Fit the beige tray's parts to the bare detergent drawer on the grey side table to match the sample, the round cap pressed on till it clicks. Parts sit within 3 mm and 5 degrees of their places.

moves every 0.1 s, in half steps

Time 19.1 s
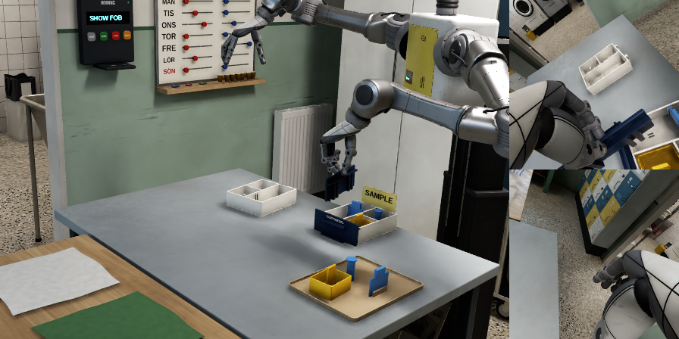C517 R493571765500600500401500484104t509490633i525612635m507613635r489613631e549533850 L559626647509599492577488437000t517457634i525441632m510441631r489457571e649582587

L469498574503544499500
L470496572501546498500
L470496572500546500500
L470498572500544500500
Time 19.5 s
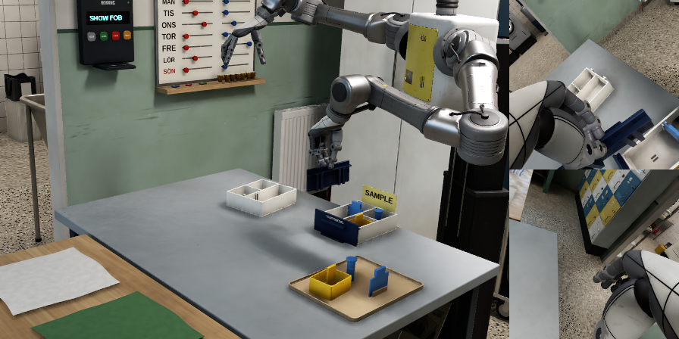C517 R493571765500600500401500484104t509490633i525612635m507613635r489613631e549533850 L552626661507599489553487416000t517457634i525441632m510441631r489457571e630586591

L470498572500544500500e406528536
L471498571500546500500
L471496571500546500500
L471496571498544499500
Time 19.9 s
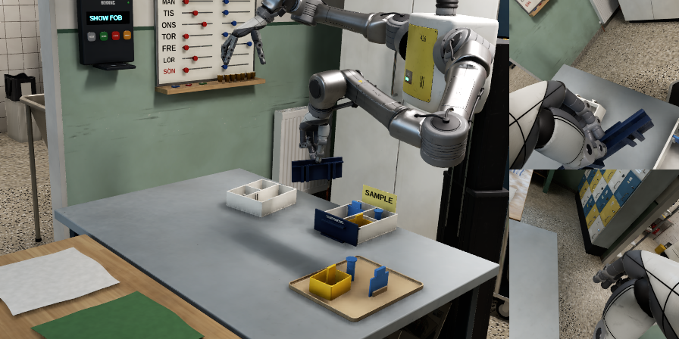C517 R493571765500600500401500484104t509490633i525612635m507613635r489613631e549533850 L546626676504599486523486404000t517457634i525441632m510441631r489457571e612590598

L473498571498544499500
L473498571500544500500
L472498569500544500500
L472498569500544500500
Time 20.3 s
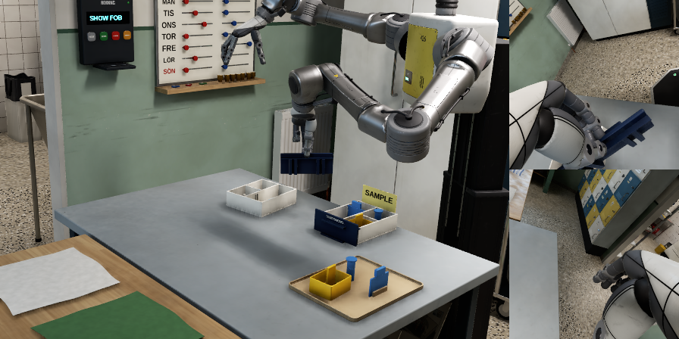C517 R493571765500600500401500484104t509490633i525612635m507613635r489613631e549533850 L539626690500599484492484402000t517457634i525441632m510441631r489457571e594591609

L472498569500544500500
L472498569500544500500
L474502570499544502500
L474510570497544501500
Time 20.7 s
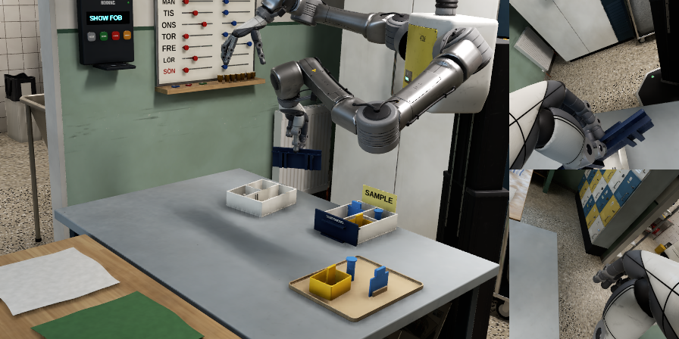C517 R493571765500600500401500484104t509490633i525612635m507613635r489613631e549533850 L533627705495599485461484409000t517457634i525441632m510441631r489457571e578590623

L472530569497544501500
L473548567499544502500
L475558563499542502500
L477556558499538502500
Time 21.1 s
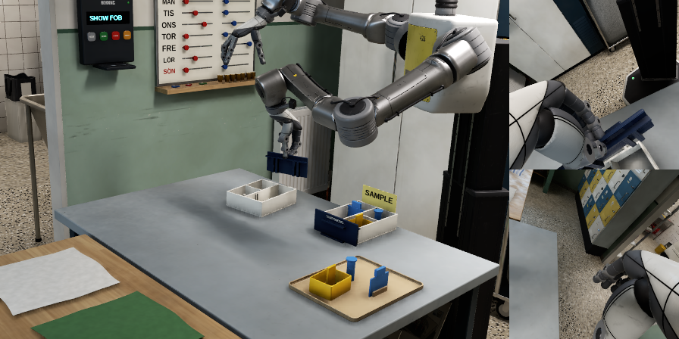C517 R493571766500600500401500484104t509490633i525612635m507613635r489613631e549533850 L527637719490598485435483426000t517457634i525441632m510441631r489457571e568591640

L484542541501528503500
L491524522501516503500
L499508506
L503502499500502500500
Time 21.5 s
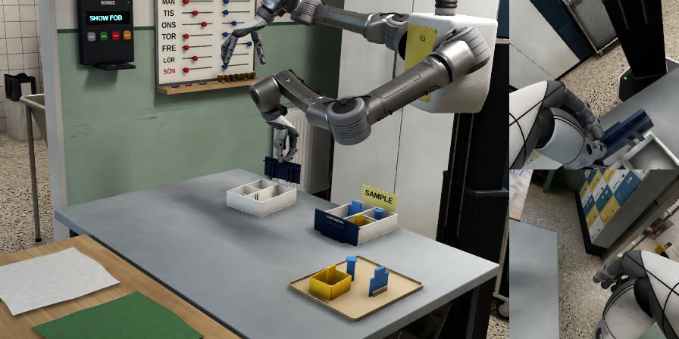C517 R493571766500600500401500484104t509490633i525612635m507613635r489613631e549533850 L525642724488598487428482433000t517457634i525441632m510441631r489457571e565592649

L504500497
L503500499
hold
hold
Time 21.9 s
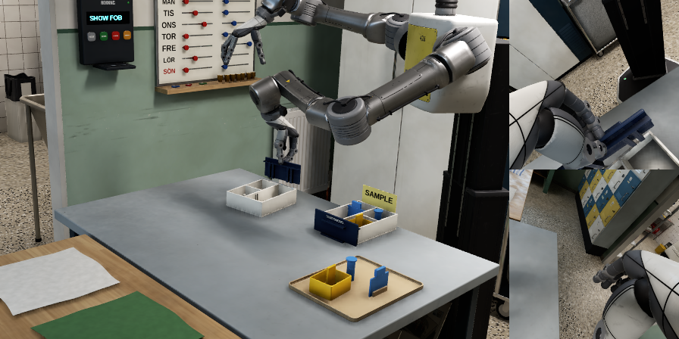C517 R493571766500600500401500484104t509490633i525612635m507613635r489613631e549533850 L525642724489598487428483433000t517457634i525441632m510441631r489457571e565592649

hold
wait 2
L504498497
L504498496
hold
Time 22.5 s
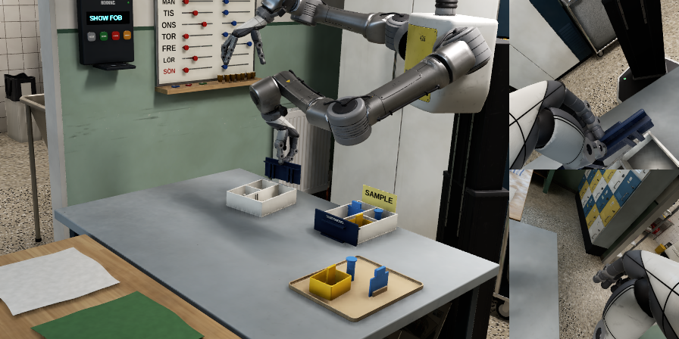C517 R493571766500600500401500484104t509490633i525612635m507613635r489613631e549533850 L525642723489598487428482433000t517457634i525441632m510441631r489457571e565592649

hold
L504498497
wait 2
L501498498502498501500
L501498498504494500500
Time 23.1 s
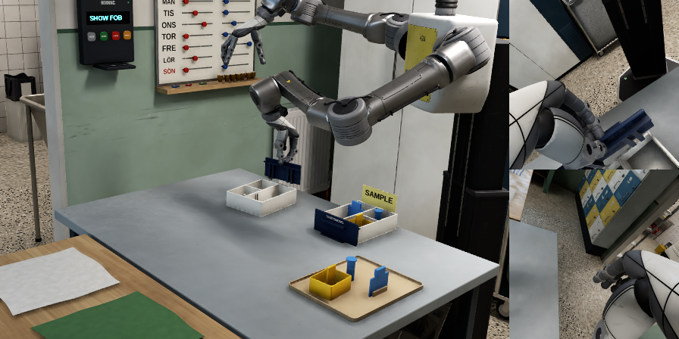C517 R493571766500600500401500484104t509490633i525612635m507613635r489613631e549533850 L525642723489599487428483432000t517457634i525441632m510441631r489457571e565592648

L499498497509488500500
L497498496512484499500
L497498496511486501500
L499500497507492499500
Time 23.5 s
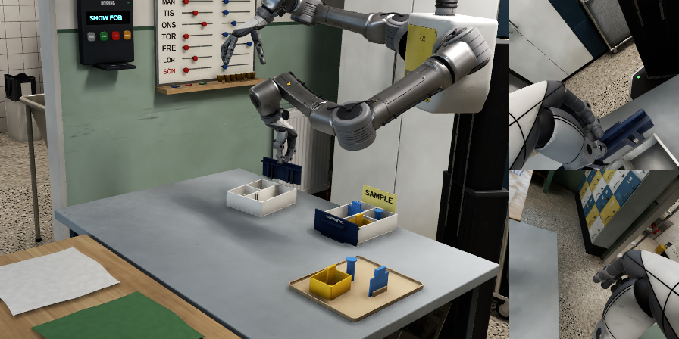C517 R493571765500600500401500484104t509490633i525612635m507613635r489613631e549533850 L524642723490599493435488425000t517457634i525441632m510441631r489457571e567594646

L501498498504496500500
hold
hold
hold
L503500499
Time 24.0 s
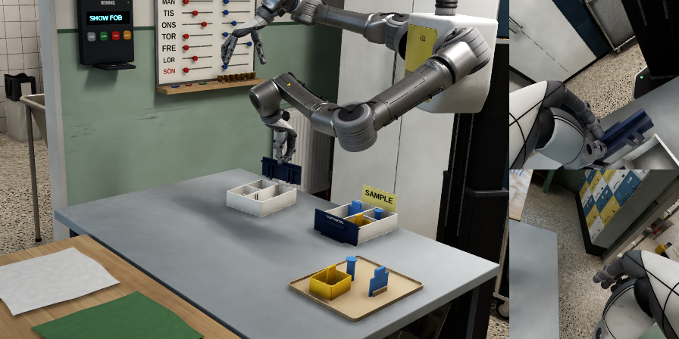C517 R493571766500600500401500484104t509490633i525612635m507613635r489613631e549533850 L524642723490599494436489424000t517457634i525441632m510441631r489457571e568595645

L503504499
L503508499497500501500
L503508499
L503508499500500500500
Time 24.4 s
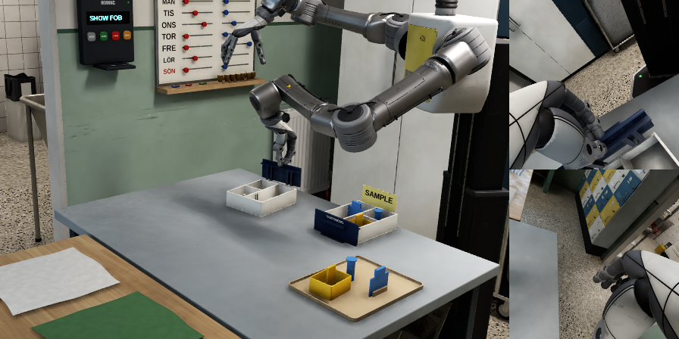C517 R493571766500600500401500484104t509490633i525612635m507613635r489613631e549533850 L524644723490599493436488424000t517457634i525441632m510441631r489457571e568596645

L502510496
L502510496
L504498497
hold
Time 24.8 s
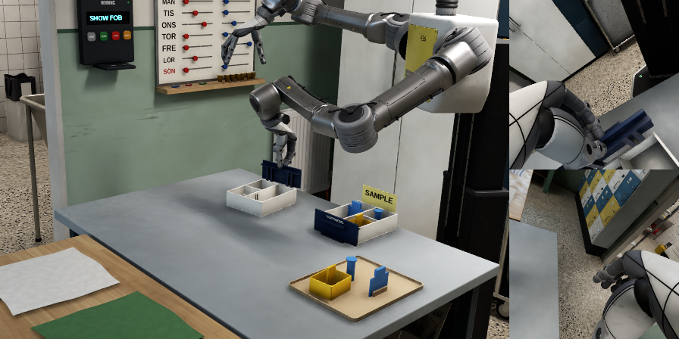C517 R493571766500600500401500484104t509490633i525612635m507613635r489613631e549533850 L524645723490599493436489424000t517457634i525441632m510441631r489457571e568596646

hold
hold
L503498499
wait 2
L503496499
L503494499
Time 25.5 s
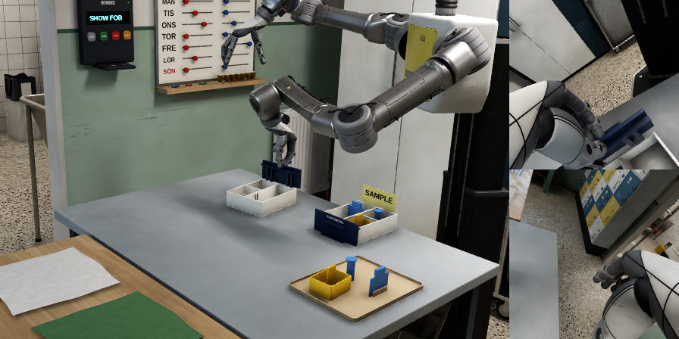C517 R493571766500600500401500484104t509490633i525612635m507613635r489613631e549533850 L524645723490599493436489424000t517457634i525441632m510441631r489457571e568596645

L504492502
L508490506
L511488510
L513486509
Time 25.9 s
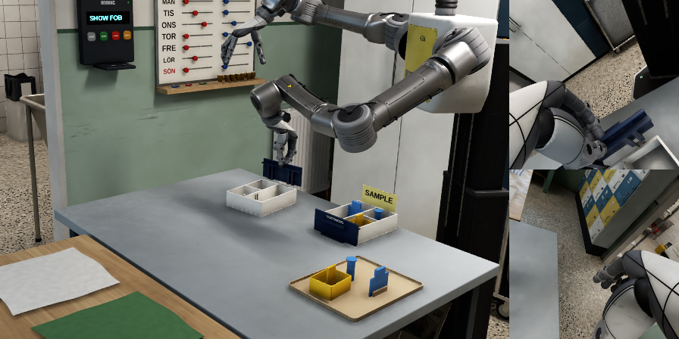C517 R493571766500600500401500484104t509490633i525612635m507613635r489613631e549533850 L525644724490599493436489424000t517457634i525441632m510441631r489457571e568596646

L511490505
L505494503
hold
hold
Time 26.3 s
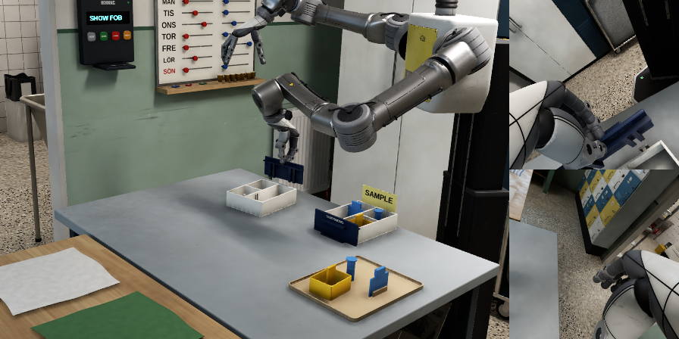C517 R493571766500600500401500484104t509490633i525612635m507613635r489613631e549533850 L526643726490599493436489424000t517457634i525441632m510441631r489457571e568596646

hold
L500498496
L497500492
L496502489
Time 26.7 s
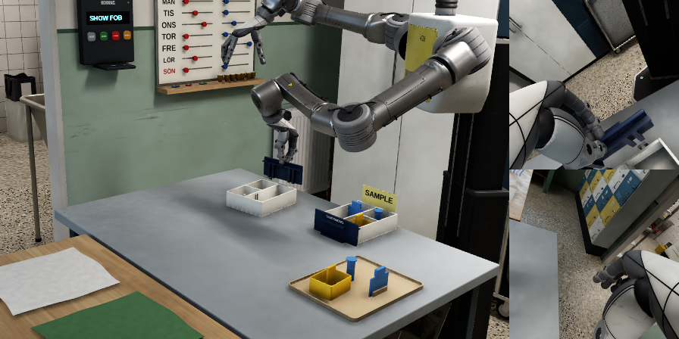C517 R493571766500600500401500484104t509490633i525612635m507613635r489613631e549533850 L525643725490599493436489424000t517457634i525441632m510441631r489457571e568596646

L498502490
L499504493
L500506496
L501508498
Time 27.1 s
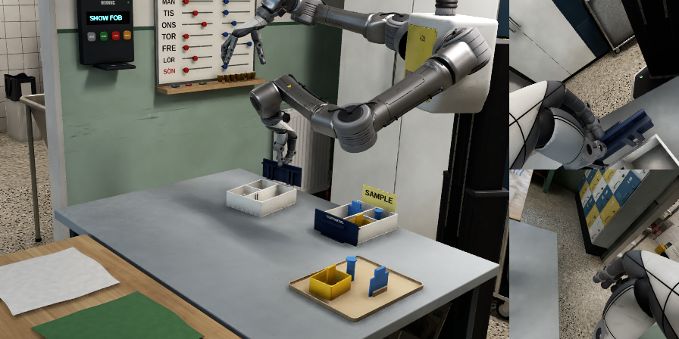C517 R493571766500600500401500484104t509490633i525612635m507613635r489613631e549533850 L524644724490599493436489424000t517457634i525441632m510441631r489457571e568596646

L503508499
L503508499
L503510499
L503510499
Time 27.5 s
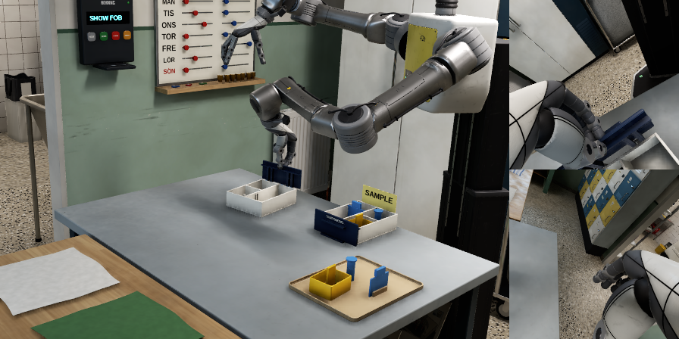C517 R493571766500600500401500484104t509490633i525612635m507613635r489613631e549533850 L524646724490599493436489424000t517457634i525441632m509441631r489457571e568597646

L504498497
hold
hold
hold
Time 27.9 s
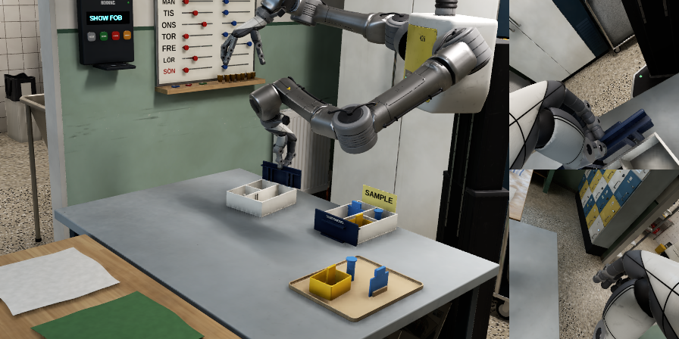C517 R492571765500600500401500484104t509490633i525612635m507613635r489613631e549533850 L524646724490599493436489424000t517457634i525441632m510441631r489457571e569597646

hold
hold
L503492499
L503488499
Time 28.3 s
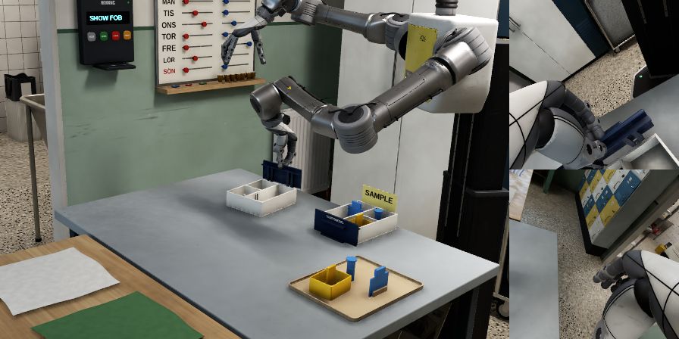C517 R493571766500600500401500484104t509490633i525612635m507613635r489613631e549533850 L525645724490599493436489424000t517457634i525441632m510441631r489457571e568596646

L505486503
L511486505
L513486509499500502500
L512488508
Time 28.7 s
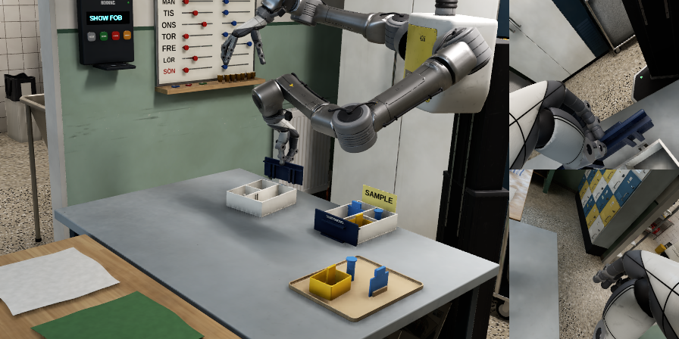C517 R493571765500600500401500484104t509490633i525612635m507613635r489613631e549533850 L526643725490599493436488424000t517457634i525441632m510441631r489457571e568596646

L509492504
hold
hold
hold
L501498498
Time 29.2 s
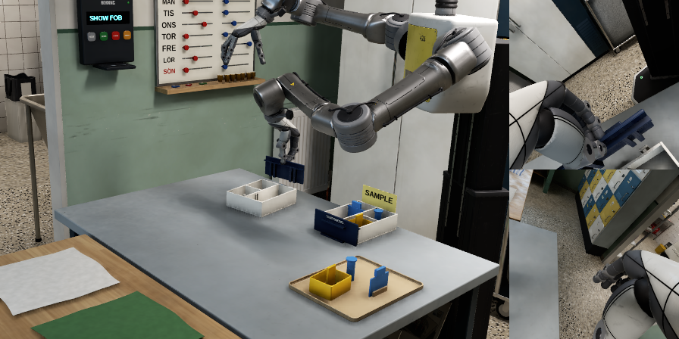C517 R493571766500600500401500484104t509490633i525612635m507613635r489613631e549533850 L527642726490599493436488424000t517457634i525441632m510441631r489457571e568596646

L498498495
L496500491
L495502488
L496502491
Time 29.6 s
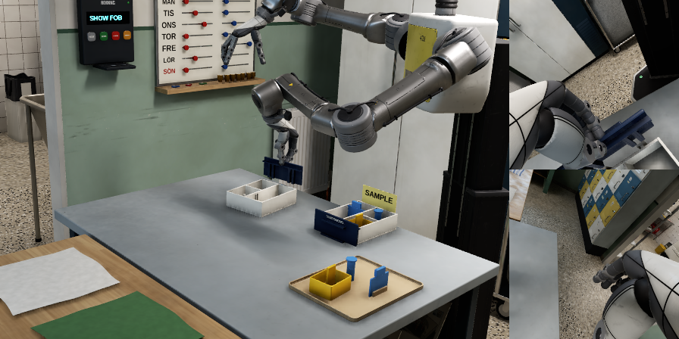C517 R493571766500600500401500484104t509490633i525612635m507613635r489613631e549533850 L525643724490599493436488424000t517457634i525441632m510441631r489457571e568596646

L499500493
L500502496
L502506496
L501508498
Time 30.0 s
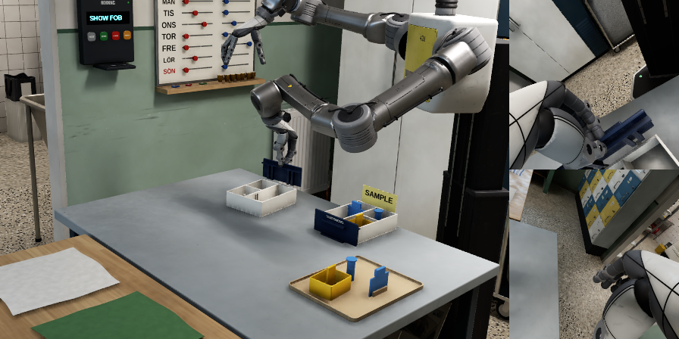C517 R493571766500600500401500484104t509490633i525612635m507613635r489613631e549533850 L525644724490599493436488424000t517457634i525441632m510441631r489457571e568596645

L503508499
L503510499
L503510499
L504510497
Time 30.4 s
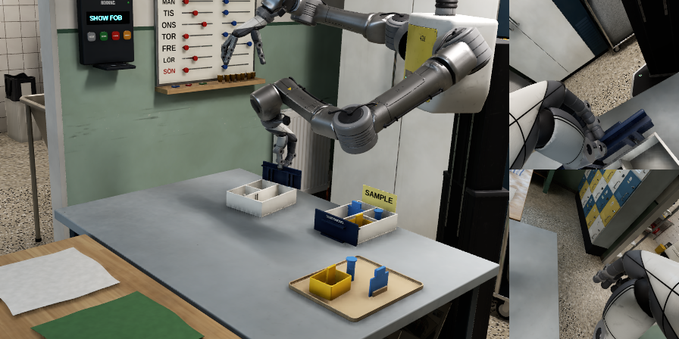C517 R493571766500600500401500484104t509490633i525612635m507613635r489613631e549533850 L524647724490599493436488424000t517457634i525441632m510441631r489457571e569597646

L504508497
L504510497
L503510499
L503510499
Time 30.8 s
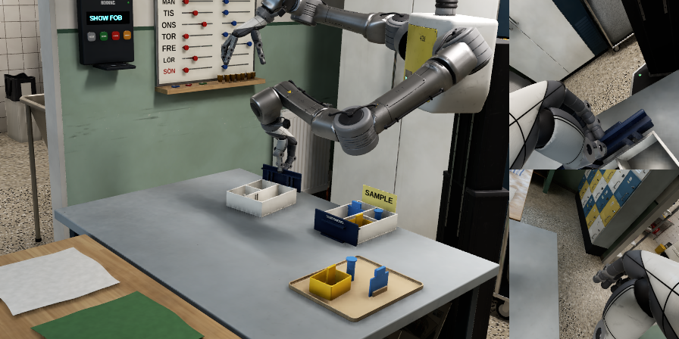C517 R493571766500600500401500484104t509490633i525612635m507613635r489613631e549533850 L525649724490599493436488424000t517457634i525441632m510441631r489457571e569598646

L503508499
L503508499500500500500
L503508499
L503508499
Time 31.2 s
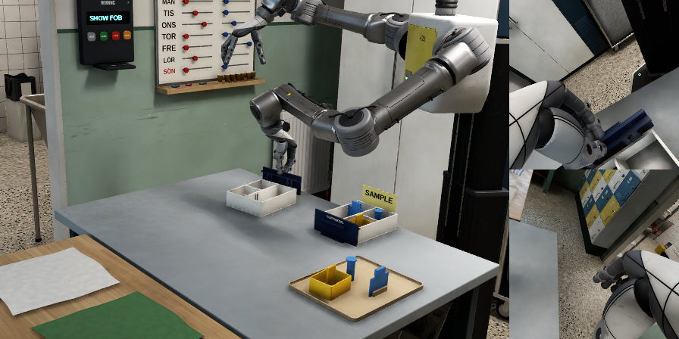C517 R493571766500600500401500484104t509490633i525612635m507613635r489613631e549533850 L525651724490599493436488424000t517457634i525441632m510441631r489457571e570599647

L501508498
L501510498
L503510499
L504508497
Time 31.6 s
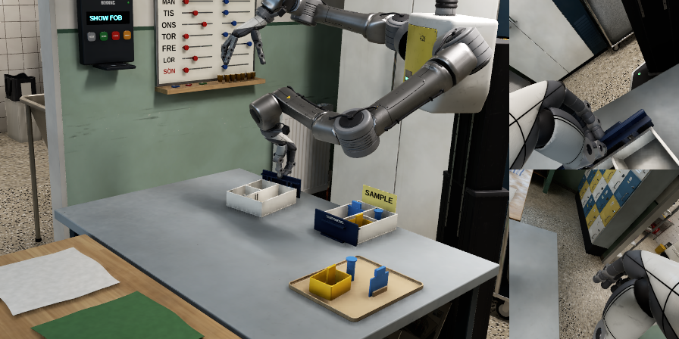C517 R493571766500600500401500484104t509490633i525612635m507613635r489613631e549533850 L524654724490599493436488424000t517457634i525441632m510441631r489457571e570600647

L504508497
L504510497
L503510499
L503510499
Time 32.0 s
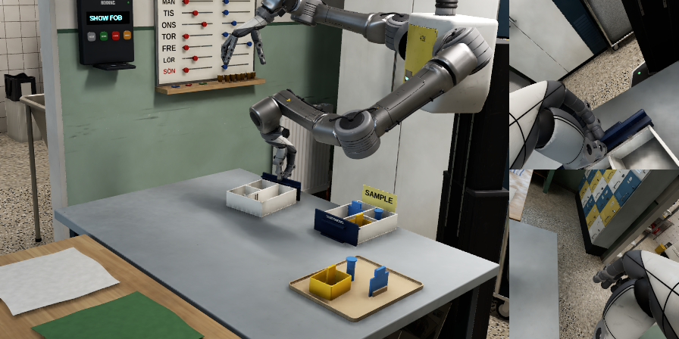C517 R493571766500600500401500484104t509490633i525612635m507613635r489613631e549533850 L524656724490599493436488424000t517457634i525441632m510441631r489457571e570601648

L503508499
L504506497
hold
hold
Lt504482493i499508496m498506498
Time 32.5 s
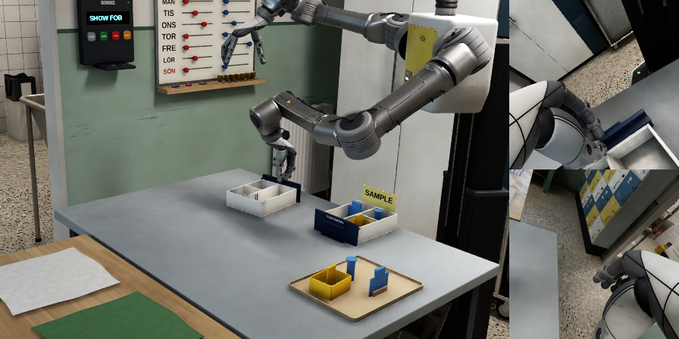C517 R493571766500600500401500484104t509490633i525612635m507613635r489613631e549533850 L525657724490599493436488424000t517457634i525441632m509441631r489457571e571601648

L501498498t501497499i500501500m499501500
L501496498t500501500i500499500m500499500
L503494499
L503488499t500501500i500500499
L504476497i500499500m501499500
